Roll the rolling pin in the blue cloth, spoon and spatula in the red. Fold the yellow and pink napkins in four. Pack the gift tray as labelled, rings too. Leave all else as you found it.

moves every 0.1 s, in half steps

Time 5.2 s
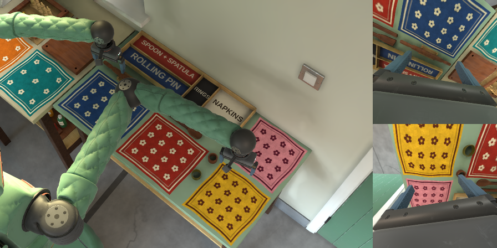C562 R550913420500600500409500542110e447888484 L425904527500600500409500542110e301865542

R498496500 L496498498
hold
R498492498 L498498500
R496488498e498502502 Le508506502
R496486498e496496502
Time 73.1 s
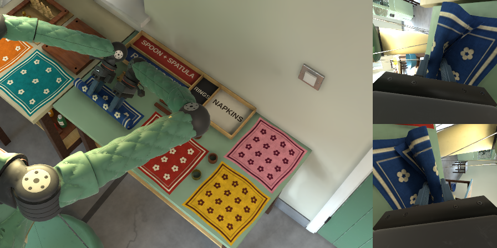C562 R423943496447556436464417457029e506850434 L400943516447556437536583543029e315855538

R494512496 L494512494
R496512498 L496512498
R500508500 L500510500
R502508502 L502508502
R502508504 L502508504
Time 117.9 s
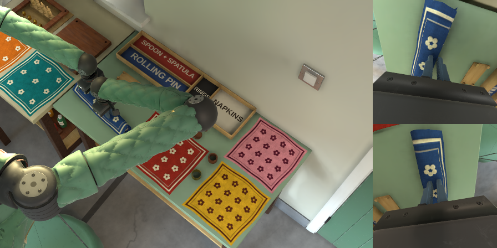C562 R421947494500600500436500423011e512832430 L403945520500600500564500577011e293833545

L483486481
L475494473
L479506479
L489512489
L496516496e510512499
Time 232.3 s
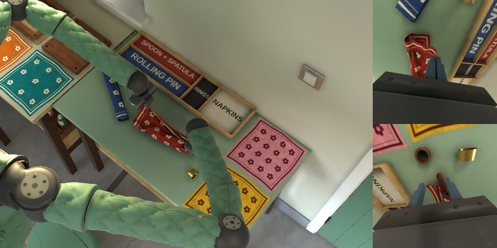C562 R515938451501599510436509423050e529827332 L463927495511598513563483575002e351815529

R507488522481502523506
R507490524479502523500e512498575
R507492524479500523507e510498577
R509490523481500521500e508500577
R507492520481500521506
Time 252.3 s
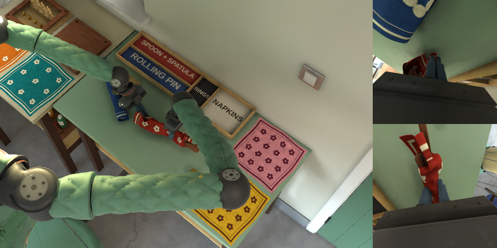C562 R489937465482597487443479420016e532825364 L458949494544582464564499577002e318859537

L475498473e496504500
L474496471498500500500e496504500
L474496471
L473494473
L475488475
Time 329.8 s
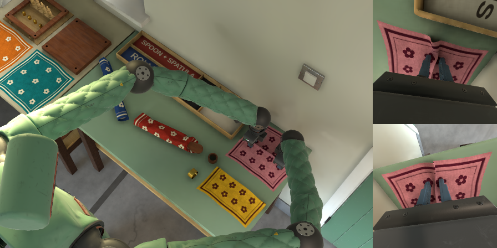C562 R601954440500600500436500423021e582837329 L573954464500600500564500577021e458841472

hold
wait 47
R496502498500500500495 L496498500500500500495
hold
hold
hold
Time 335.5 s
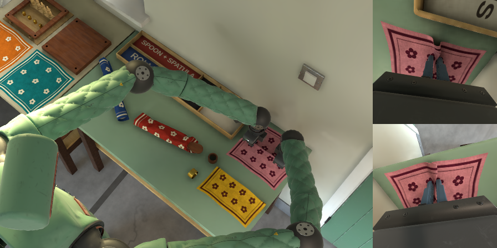C562 R601954440500600500436500423009e582837329 L573954464501600500564500577010e458841472

L498498500500500500497
R496502498
hold
hold
R496502498498500500497
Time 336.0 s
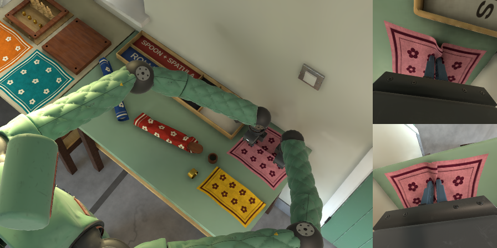C562 R601954440500600500436500423009e582837329 L573954464500600499564500577005e458841472

Re495508522
hold
R496502500500500500503
hold
R496502498500500500495
hold
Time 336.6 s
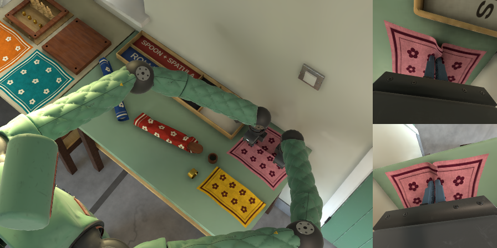C562 R601954440500600500436500423005e582836329 L573954464500600499564500577005e458841472

hold
hold
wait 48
R498496500 L496492500
R498488500 L496486500
R498476500 L498474502502500500495
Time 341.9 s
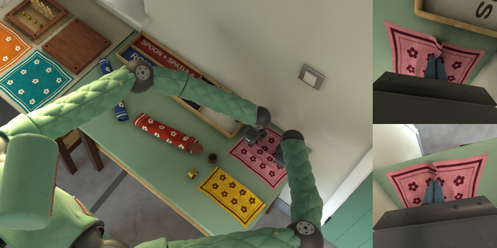C562 R601953440500600500436500423002e582836329 L573953464500600499564500577003e458841473

R498464500 L498464502
R498458502 L498458502
R500458502 L500460504e509498486
R502462504504500498500 L502462506502498496500e509492488
R504464506508500494500 L504462506506500492500
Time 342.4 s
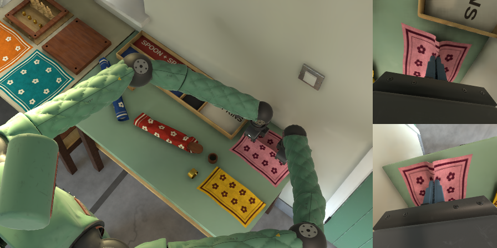C562 R602944440501600501436501423002e583832326 L573944465501600501564498577002e457833475

R506462508511500491500e500488500 L506460508511500491500
R505458510511500489500 L506460508513500491500
R507458512513500489500 L507458510513500489500
R509460513513500489500 L507460514515500489500
R511464513515500489500 L509464515515500489500
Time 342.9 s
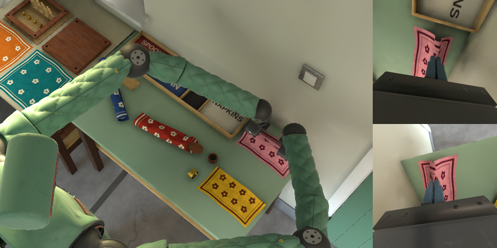C562 R604934443510599512437516424002e583827321 L576934468511599512563484576002e455823477

R509468515515500489500 L509466515515500487500
R509472517517500487500 L509470517517500485500e515484485
R511472517519500483500e500500500 L511472519517500485500e511486485
R513472517519500483500 L513474517519500483500e511508491
R515472521521500483500 L513474519521500483500e504518496
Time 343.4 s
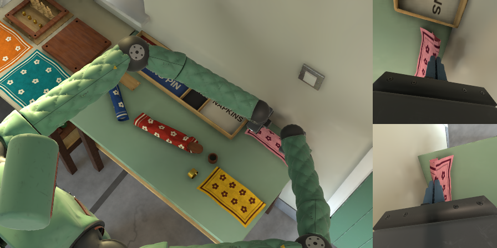C562 R608927448523593528440536428002e584824316 L580927472524593527560464572002e455814476

R513478521521500483500 L513476521521500483500e508516492
R511480517519500483500 L511480519519500483500e508522494
R507486510517500485500 L509484513517500485500e504532498
R506490508515500487500 L504490508515500487500e508534496
R502492504510500493500 L500492504510500493500
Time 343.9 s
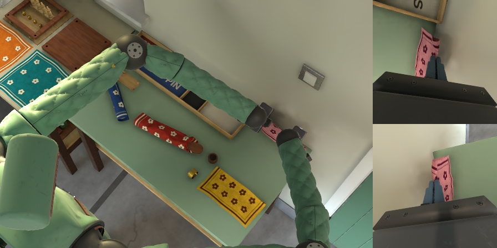C562 R612923452535583543447555436002e584826312 L583923477536583542553444564002e454814478

R498494502504500496500 L498494502504500496500
hold
L496498500
hold
hold
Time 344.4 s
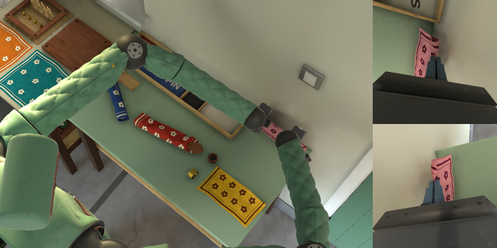C562 R612923453536582544448557437002e584826312 L583922477537582544552442563002e454814478

hold
hold
hold
R492500494502500498500 L492500496502500498500
R489506489504500496500 L489506489504500496500
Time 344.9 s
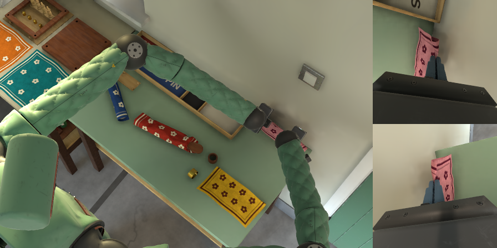C562 R612923452537582545448558437002e584827311 L583923477538581544552442562002e454814478

R483514483506500494500 L483514483506500494500
R479518477506500494500 L479518477506500494500e504538498
R475522475506500494500 L475522475506500494500e500558506
R477522477506500494500 L477524477506498494500e500552502
R477524477506500496500 L477526477506500496500
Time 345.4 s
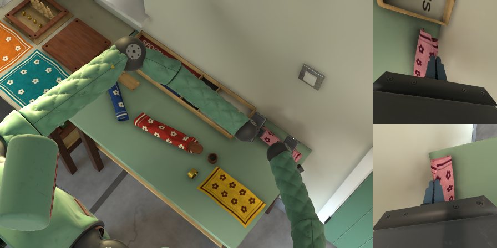C562 R607929446541577549451564441002e584832304 L578929471541577549549436559002e452820480

R479522477504500496500 L479522479504500496500
R477528475504500496500 L477528477504500496500
R479526477504500496500 L479526477504500496500
R479524479504500496500 L479526477504500496500
R479526479504500496500 L479526479504500496500e515530485
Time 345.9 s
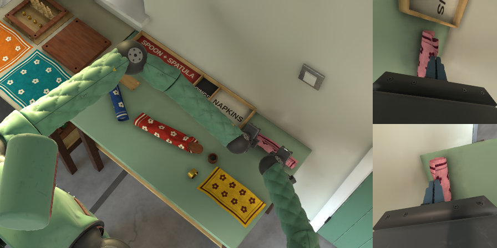C562 R602937440543574552453568443002e583838299 L573936465544573552547432556002e453824480

R481526481504500496500e498526498 L481526481504500496500e511532485
R481526481504500496500e498522502 L483524481504500496500e500550494
R485520485504500496500 L483520485504500496500e496564502
R485524485504500496500 L483524485504500496500e498560498
R487522485 L487522487e502542492
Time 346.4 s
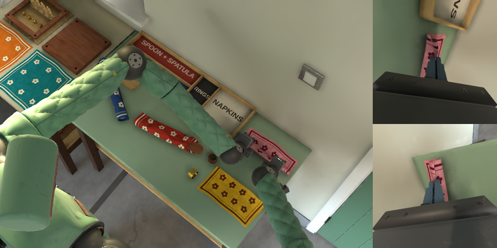C562 R598945435545570555455571446002e582844295 L569944460546570555544428554002e451833480

R487520485502500498500 L487522487502500498500e509532486
R487522487504500496500 L487522487504500498500e513530483
R487520489 L489518489504500496500
R490510493502500498500 L492512492
R494506496502500498500 L492508496
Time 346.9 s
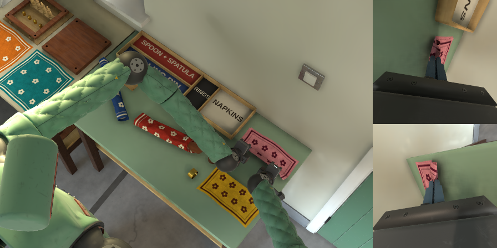C562 R595950432547568557457574448002e581848293 L567950457548567557543426552002e452838479

hold
hold
hold
hold
R496496500500500500510 L498496498502500498510
R496496498500500500506 L496496498502500498506
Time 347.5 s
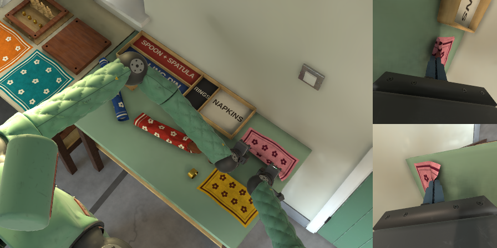C562 R595951432547567557457574448002e581849292 L567951457548567557542425551002e452839479

R496494498500500500509 L496496498500500500509
R496492498 L496492500
R496492498500500498504 L496492498500500500507
R494492496 L494492496
R492492494498500502506 L492492494498500500513
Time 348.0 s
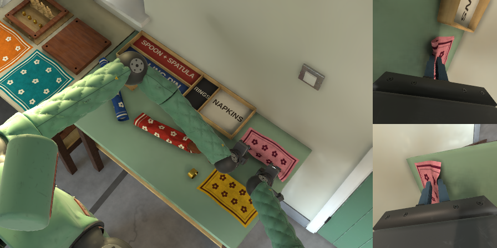C562 R594950431547567557457574448016e581848292 L566950456548567557543426551006e452838479

R492488492496500504500 L488488491496500502500
R489486489494500504503 L485486485496500506500
R485484485494500506500 L481484481494500506503
R483480481494500506500 L481482481492500506505e504492498
R483478481492500506500 L485480485492500508500e500490500
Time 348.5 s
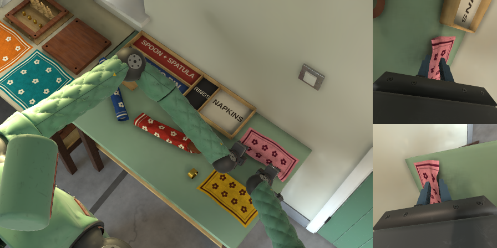C562 R592947428544572554454570445022e581845289 L562947452545572553546430555024e451835481

R479480481491504510504 L491478487490496505500e500498500
R479476481493512514500 L494476496486488503500
R477478477493516518500 L498476498482484503504
R477472477493520522500 L500470500478480503500
R473472475493522522504e502482500 L500472500476478503500
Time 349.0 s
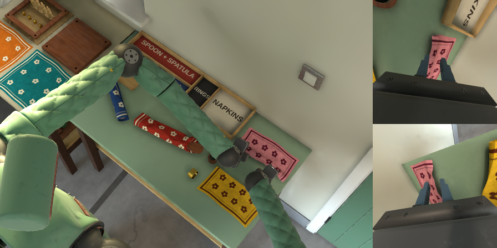C562 R586941422539581544439558447026e581839286 L562941450537581546541441570028e448833484

R471472474495522522500e502482502 L500470500476478503500
R471472474495524524500 L502468498476476501504
R469474474495526526500 L502472496476474501500
R471474474495526524504 L504474498476474501500
R473480476493526522500 L504476498476474501500e502518496
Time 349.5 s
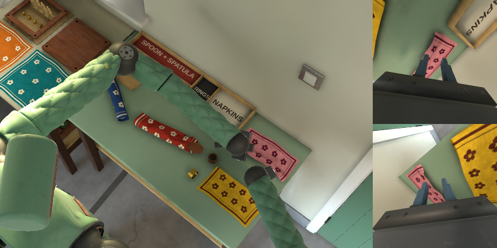C562 R579935415529590532417540461034e581835283 L563934450526590534523460589032e445834486

R473482478495526522500 L504480496478474501504
R475486481495526520500 L504486498480476501500
R475492483495526518503 L504492498482474501500
R475496487497526514500 L508494498486472499500
R473500486497528510500 L510498499490472501500
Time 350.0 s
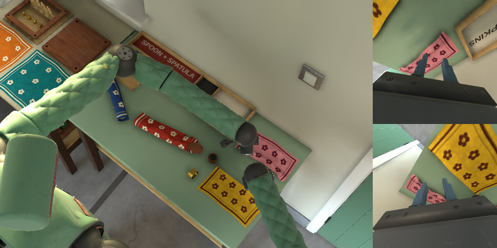C562 R573932410519596522404523483037e581834281 L565931450518596523499477597036e444838486

R471502488495530510500 L512498501490472501500
R468500492495530510500e505504526 L516496503490470501503e528520471
R466500494495530510500 L518494505490470501500
R466502496496530508503 L520494505490470501500
R464504496496530508500 L520496505492470502500
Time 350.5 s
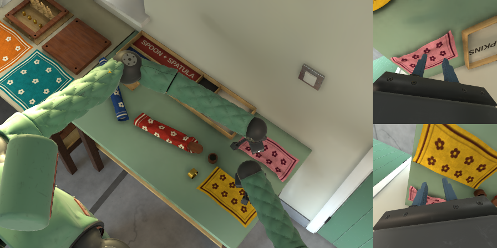C562 R565934408515598513402514510037e582836285 L570931451511598517472486595039e449842482

R464504496495532510500 L522498505490468501500
R464504496495532510500 L524496505490468501500
R466504498495530510500 L524496505490470501500
R466504500495528510500 L522496507490472501500
R470504500496526508500e503508526 L518498505492474502503e534514460
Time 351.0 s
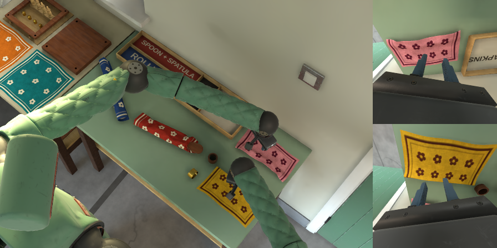C562 R556936407509599505408506538040e582839289 L577931453504599510446494584039e454847475

R472504500496526508500e503508524 L518494505492474502500e532512460
R476502501498526508500e501510520 L516492505492474502500
R478502501497524510500 L512496503492476502500
R484500501498522508503 L510496505492478502500
R488498499498520506500 L506498504492480502500
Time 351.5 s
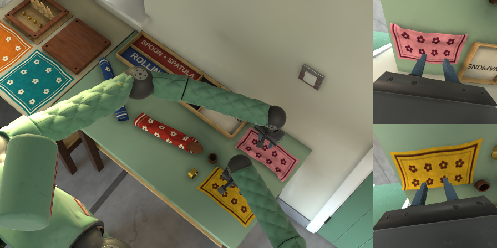C562 R550937407502600501419501558040e582840293 L582931454501600502428499569042e458848470

R492498500498514506500 L502496500496486500500
R496498500498506502500
R498496500500502500500 L496496500500498500500
hold
hold
